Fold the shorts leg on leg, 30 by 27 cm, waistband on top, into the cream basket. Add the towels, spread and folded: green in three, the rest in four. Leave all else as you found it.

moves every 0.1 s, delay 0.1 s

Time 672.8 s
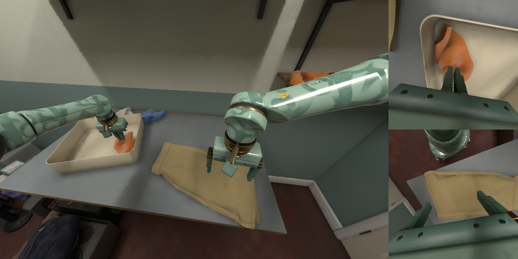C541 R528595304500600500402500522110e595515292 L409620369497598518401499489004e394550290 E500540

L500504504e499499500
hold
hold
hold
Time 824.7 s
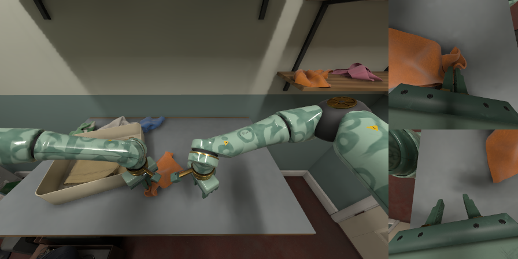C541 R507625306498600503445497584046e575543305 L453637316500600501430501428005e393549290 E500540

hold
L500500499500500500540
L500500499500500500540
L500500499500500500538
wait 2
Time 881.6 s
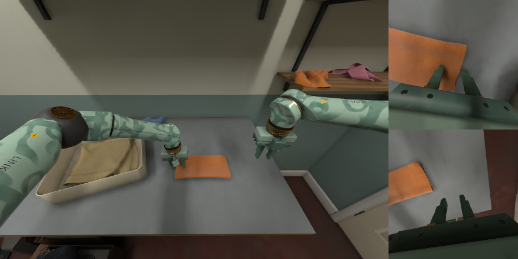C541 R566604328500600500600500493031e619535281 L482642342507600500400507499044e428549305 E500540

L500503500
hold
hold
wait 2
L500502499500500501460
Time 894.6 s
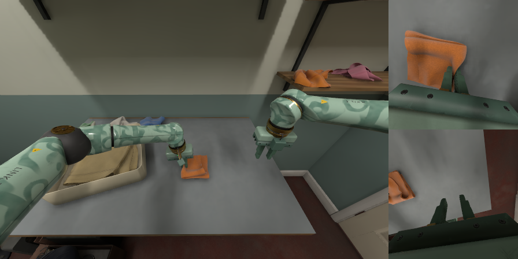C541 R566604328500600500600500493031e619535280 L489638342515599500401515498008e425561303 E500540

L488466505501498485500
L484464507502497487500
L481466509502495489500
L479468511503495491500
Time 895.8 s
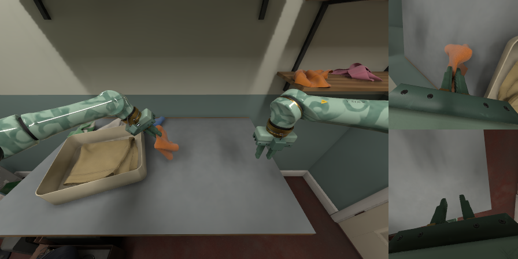C541 R566604328500600500600500493031e619535281 L461602357550585520416553484008e391552288 E500540

L470484518503494497500
L476488514502496497500
L484492510502497498500
L492497505
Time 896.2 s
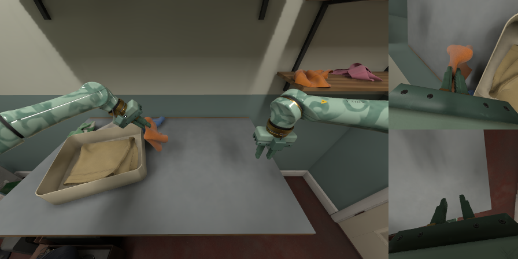C541 R566604328500600500600500493031e619535281 L449596364551582526420557481007e388551285 E500540

L498499501
hold
hold
hold
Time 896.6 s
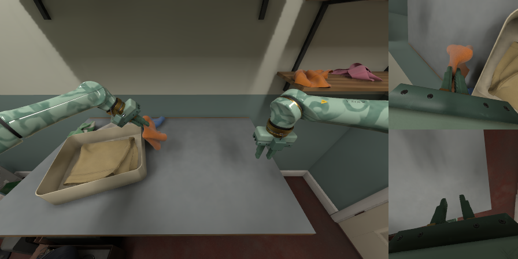C541 R566604328500600500600500493031e619535280 L448596365551582527420557480007e388551285 E500540

hold
L500499500500499499500
hold
hold
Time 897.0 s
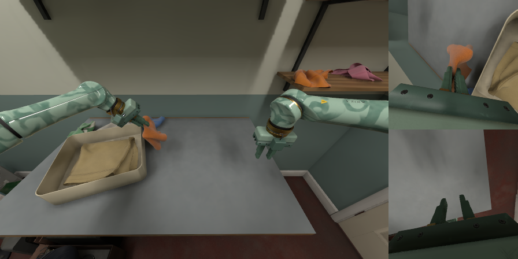C541 R566604328500600500600500493031e619535280 L448596365551581527420557480007e388551285 E500540

hold
hold
hold
hold
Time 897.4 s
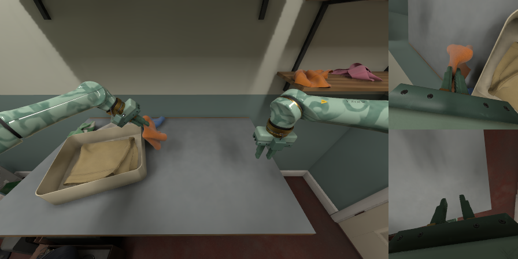C541 R566604328500600500600500493031e619535280 L448596365551581527420557480007e387551285 E500540

hold
hold
hold
hold
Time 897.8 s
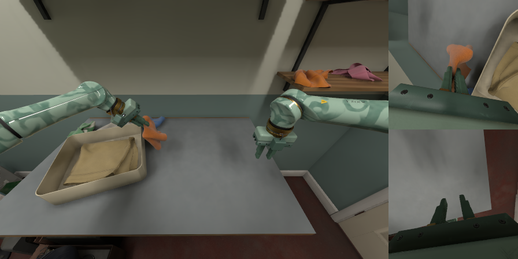C541 R566604328500600500600500493031e619535280 L448596365551581527420557480007e387551285 E500540

hold
hold
L492499504501499499500
L484500509501498499500e498497498
L475500513502496498500e497498498
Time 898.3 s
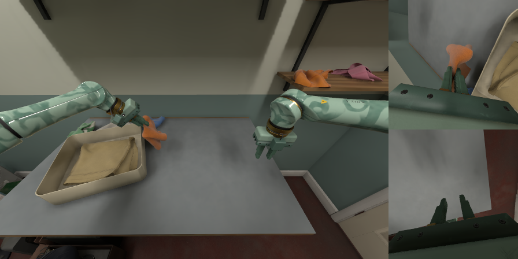C541 R566604328500600500600500493031e619535281 L447596366551581528421557480007e387551285 E500540

L470500515503495498500e497503497
L468501514503495498500
L469501512503495498500
L469502508503495498500
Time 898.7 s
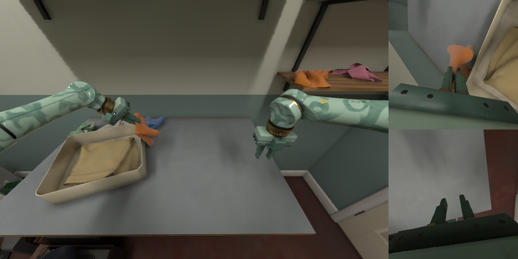C541 R566604328500600500600500493031e619535280 L437596371552579533423560478007e386552283 E500540

L470504504502496498500
L471508501502498498500
L472512500
L472518498500499499500
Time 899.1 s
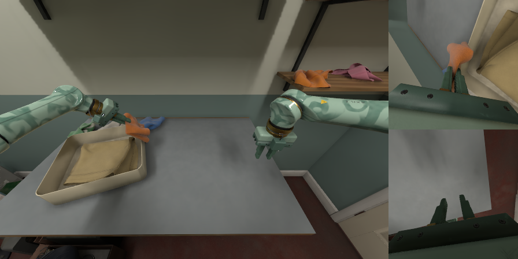C541 R566604328500600500600500493031e619535281 L424598375552576538426563475007e384554281 E500540

L472521497500499498500
L473522496
L475522495
L476523494500500502500
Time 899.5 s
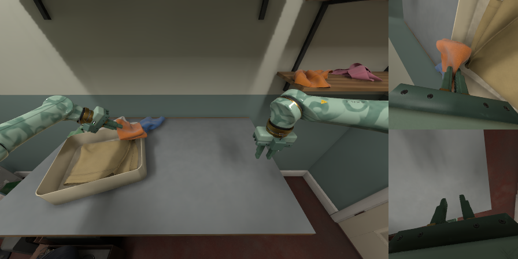C541 R566604328500600500600500493031e619535281 L410607374553575539428564475007e384559280 E500540

L477525493499500503500
L478525493499499503500
L478526494499499504500
L478527494498499506500
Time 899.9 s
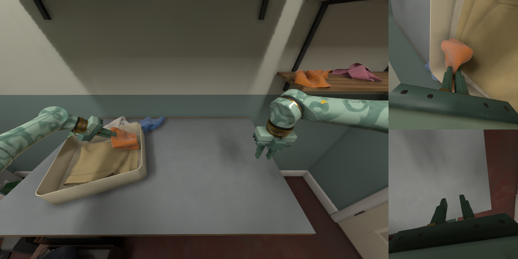C541 R566604328500600500600500493031e619535281 L400618371551577539425562475007e385563279 E500540

L481527493497500508500
L485521494497500508500
L490513496498500506500
L495506498
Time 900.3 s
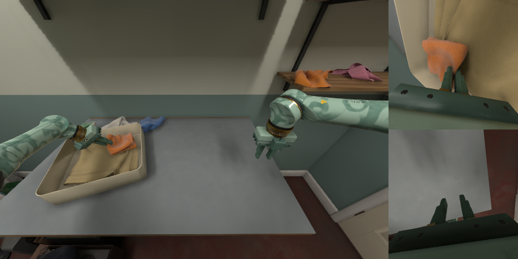C541 R566604328500600500600500493031e619535281 L391629368543583536420554473007e387566281 E500540

hold
L499500500500499501500
hold
L500499499500500501500
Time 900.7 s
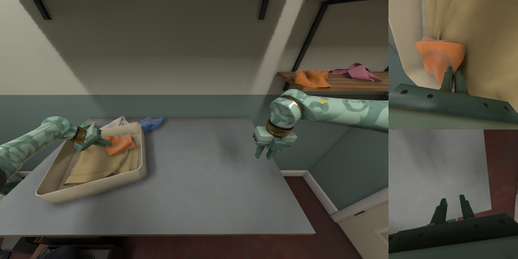C541 R566604328500600500600500493031e619535281 L390631368541584535419551473007e388567281 E500540

hold
hold
L500500500500500500525
hold
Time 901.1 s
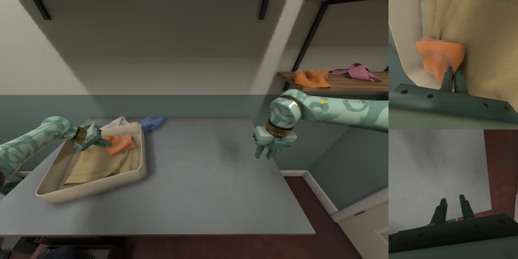C541 R566604328500600500600500493031e619535281 L390631368540584535418551473007e387567281 E500540

hold
hold
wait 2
L499497499
L493490496500501500500
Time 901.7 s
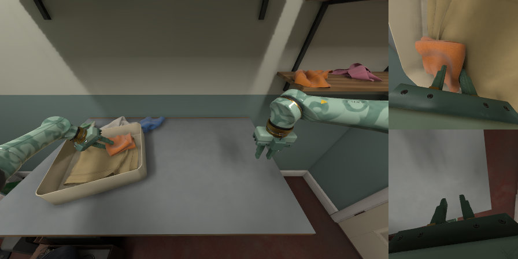C541 R566604328500600500600500493031e619535281 L390631368540584535418551473032e387567281 E500540

L488481494500501501500e489487495
L491471493500501506500
L498465493500501510500
L507462493500502513500
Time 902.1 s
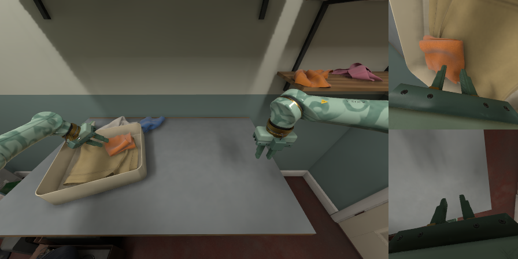C541 R567604328500600500600500493031e619535280 L387623366537586535416547474032e383561277 E500540

L513462493500502516500
L518466495500502516500
L521470496500502515500
L526475498502504514500
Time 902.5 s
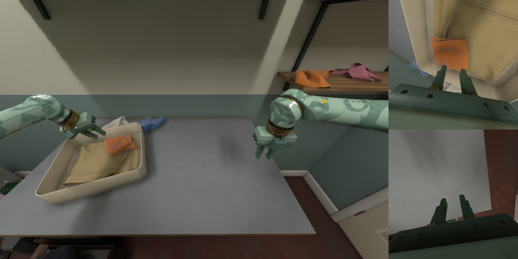C541 R566604328500600500600500493031e619535281 L391608364518592535407528476032e376551272 E500540

L532479500503506513500
L540482502504507512500
L544485503504507511500
L537490503503505509500e511491514
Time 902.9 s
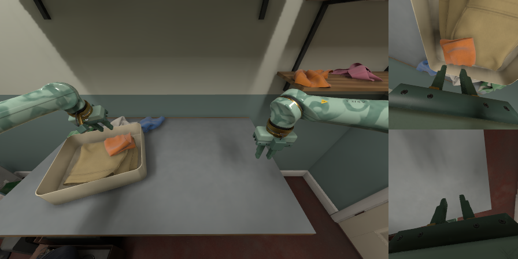C541 R566604328500600500600500493031e619535281 L405598364502592539402509484032e378547274 E500540

L525495503502503505500
L512498501501502502500
hold
hold
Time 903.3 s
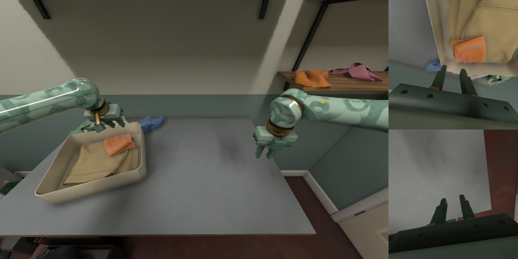C541 R566603328500600500600500493031e619535280 L416595365496591542401500490032e381544279 E500540

hold
L493505502499498500476
L485512504499495500500
L478520506499493500500
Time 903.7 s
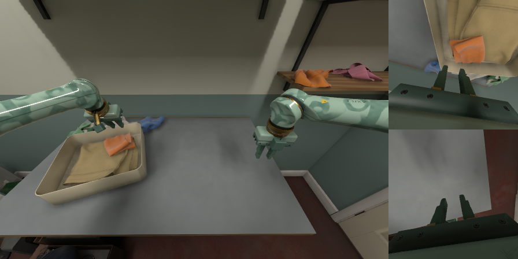C541 R566603328500600500600500493031e619535280 L414597365495591541401500488012e381544279 E500540

L473524507500492500500
L472526509500491500500
L474527510499491500500
L477528512500493500500
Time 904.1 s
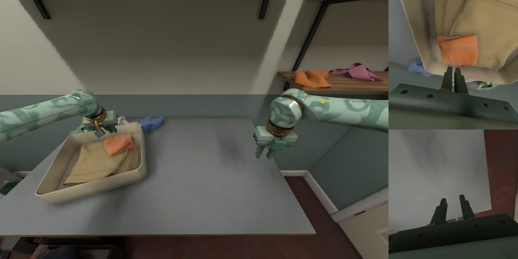C541 R566603328500600500600500493031e619535280 L403608369490591539403500475007e382548279 E500540

L478528513500494500500
L480529514
L483529515
L487523513
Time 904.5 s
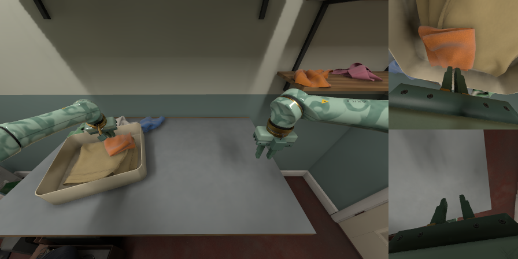C541 R566603328500600500600500493031e619535280 L394621375488592537405500469007e387555283 E500540

L492514509
L497506504
hold
hold
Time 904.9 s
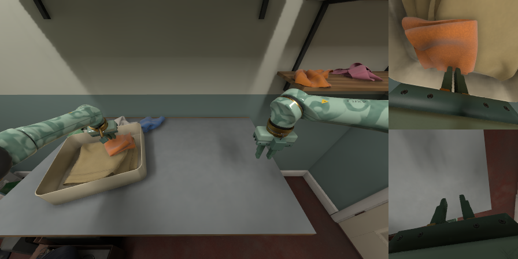C541 R566603328500600500600500493031e619535280 L391626378488592538405500469007e391559287 E500540

hold
L499501500
L499504500
L500505500501500500500
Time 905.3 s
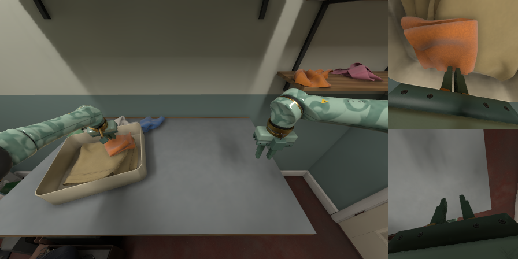C541 R566603328500600500600500493031e619535280 L391627378487592538405500469007e391559287 E500540

L500505500
L500505500
L500505500
L500504500
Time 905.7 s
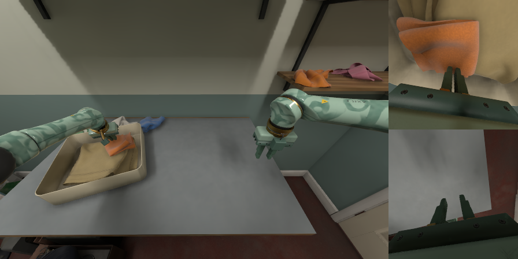C541 R566603328500600500600500493031e619535280 L391629379487591539405500469007e392560287 E500540

L500504500
L500505500
L500505500
L500505500
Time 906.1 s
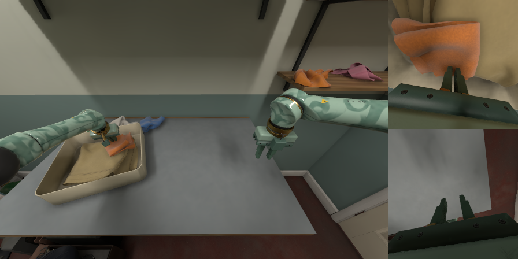C541 R566603328500600500600500493031e619535280 L391632379487591539405500469007e393562287 E500540

L500498499
L500496499
hold
hold
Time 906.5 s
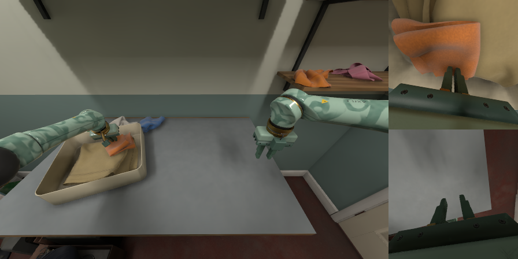C541 R566603328500600500600500493031e619535280 L391631379487591539405500469007e393562287 E500540

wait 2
L502501500
L504502501
L507502503
L508501503
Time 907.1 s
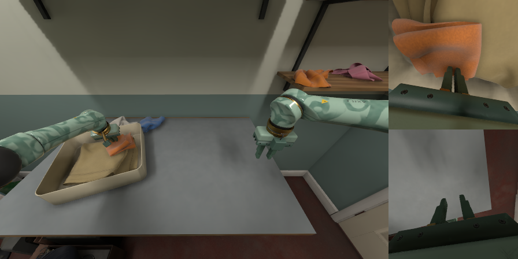C541 R566603328500600500600500493031e619535280 L391632379487591539405500469007e394562288 E500540

L510500503
L510499504
L508499503
L505500502
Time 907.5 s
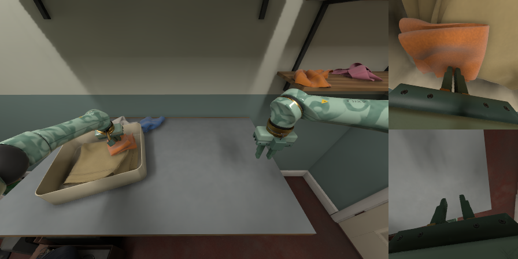C541 R566603328500600500600500493031e619535280 L395632380487591539405500469007e396563290 E500540

hold
L501499500
hold
hold
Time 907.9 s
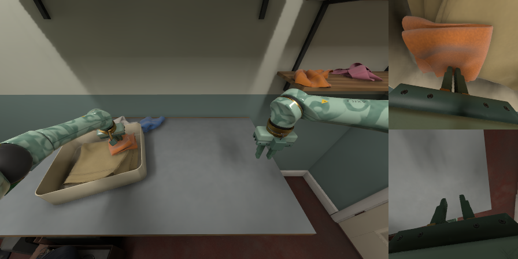C541 R566603328500600500600500493031e619535280 L397632381487591539405500469007e397563290 E500540

L501500497
L501500494
L502500492
L502500491
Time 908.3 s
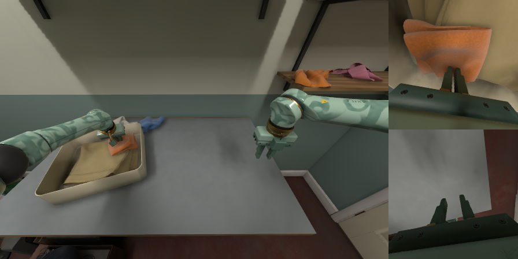C541 R566603328500600500600500493031e619535280 L397632380487591539405500469007e396562289 E500540

L501500492
L501499494
hold
hold
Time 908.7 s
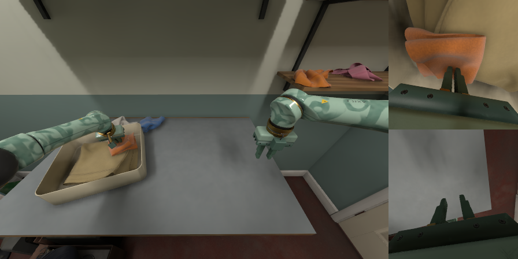C541 R566603328500600500600500493031e619535280 L398632377487591539405500469007e392562287 E500540

L500500500
hold
L500498499500500500539
L500489498
L501479498
L503469496499501500500
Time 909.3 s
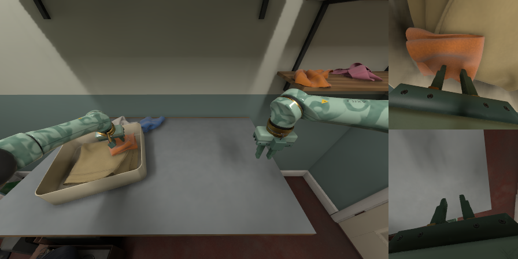C541 R566603328500600500600500493031e619535280 L398631377487591539405500469046e392561286 E500540

L506462494498503500500
L513459494496504499500
L522461494495506498500e501479505
L529466494494507498500
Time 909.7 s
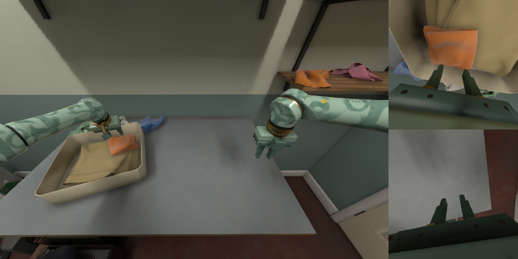C541 R566603328500600500600500493031e619535280 L401615375489592537404500472046e388554285 E500540

L532471493494507499500
L534479492494507499500
L536486490494509499500
L540491488494510499500
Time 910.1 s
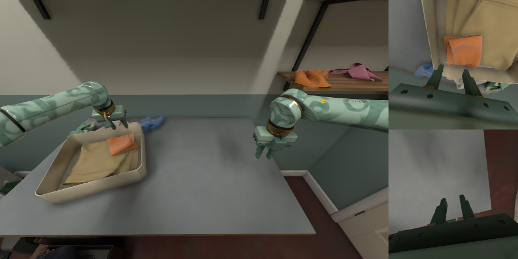C541 R566604328500600500600500493031e619535280 L414603372494595530402499482046e391548288 E500540

L541493487494509499500
L533496489495507499500
L522498493496505500500
L512499496498503500500
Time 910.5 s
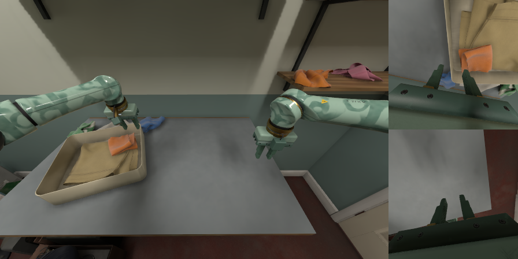C541 R566604328500600500600500493031e619535280 L430600367498597523400500495046e395546291 E500540

hold
hold
hold
hold
B503500500
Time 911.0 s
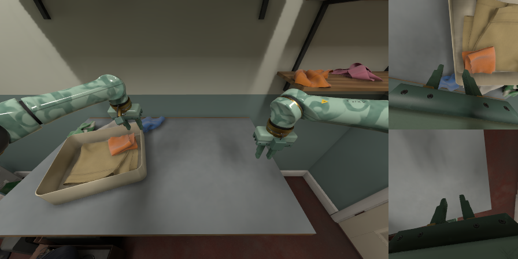C541 R566604328500600500600500493031e619535280 L433600366499598521400499498046e396546292 E500540

B506500500
B509500501
B512500501
B514501501
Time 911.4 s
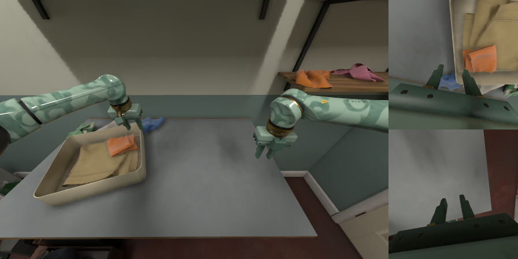C541 R566604328500600500600500493031e619535281 L433600366499598521400499498046e396546293 E500540

B517501501
B519500501
B521500501
B522501501
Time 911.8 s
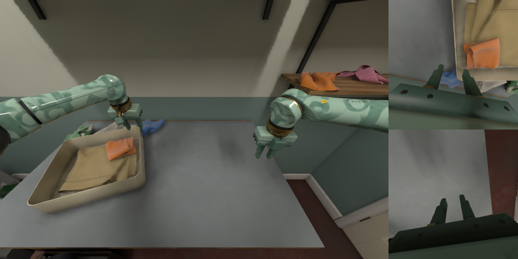C541 R567603328500600500600500493031e619535281 L433600366499598521400500498046e396546292 E500540

B523501501
B524501502
B525501502
B524501501
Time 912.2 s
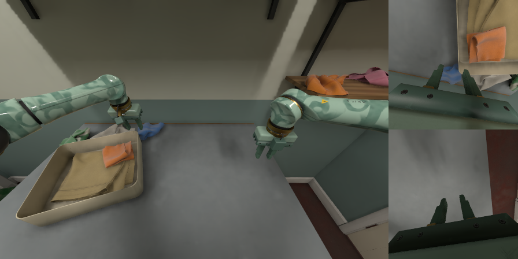C541 R567603328500600500600500493031e619535282 L433600366499598521400500498046e396546293 E500540

B523500501
B522500501
B521501501
B519501501
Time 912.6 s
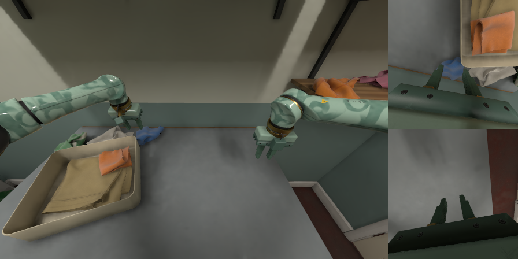C541 R566604328500600500600500493031e619535280 L433600366499598521400499498046e396546292 E500540

B517500501
B515500501
B512501501
B509501501
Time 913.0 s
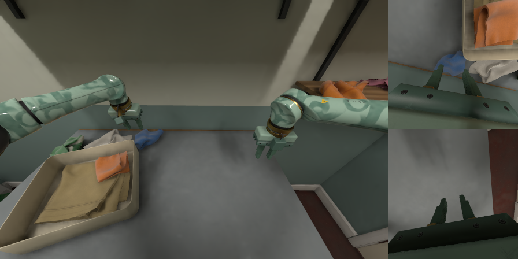C541 R566604328500600500600500493031e619535280 L433600366499598521400499498046e396546292 E500540

B506500500
hold
hold
hold
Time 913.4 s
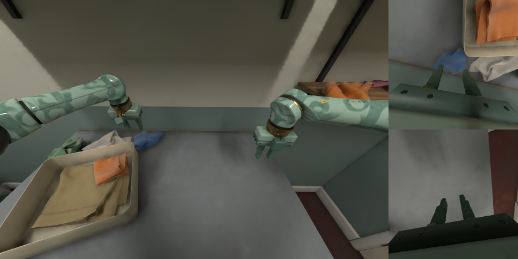C541 R566604328500600500600500493031e619535280 L433600366499598521400499498046e396546292 E500540

hold
hold
hold
hold
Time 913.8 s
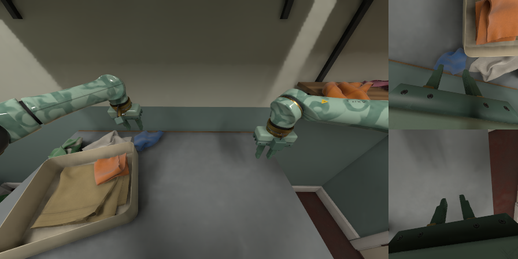C541 R566604328500600500600500493031e619535280 L433600366499598521400499498046e396546292 E500540

hold
hold
L504505505501500500514
L509512510503500500500
L513519515505501500500
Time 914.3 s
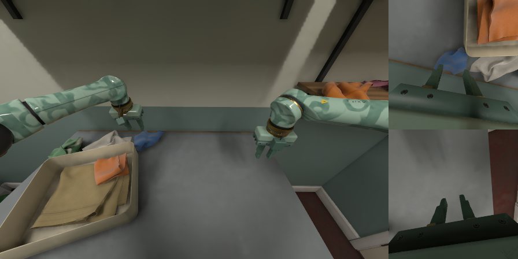C541 R566604328500600500600500493031e619535281 L434602368499598522400500498060e397546293 E500540

L515524518506501500500
L515526520507501500500
L514527519507501500500
L512527519507501500500
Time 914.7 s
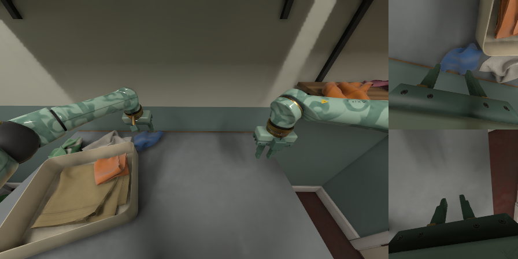C541 R566604328500600500600500493031e619535280 L441613376500595530400500499060e403552296 E500540

L510528519507500501500
L509529518507500502500
L508531517506500502500
L505532514505500502500
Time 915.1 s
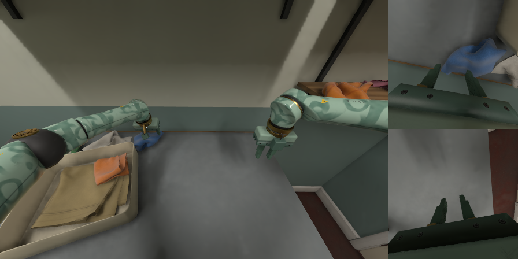C541 R566604328500600500600500493031e619535280 L445625384498592538400498500060e412560299 E500540

L503532510504500502500
L502525505503500502500
L501517502
L499508501
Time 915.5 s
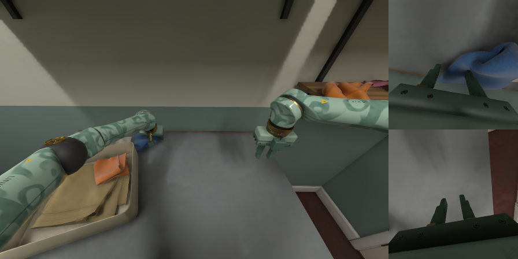C541 R566604328500600500600500493031e619535280 L447637388496591542400495500060e421567300 E500540

hold
hold
L499501499
hold
hold
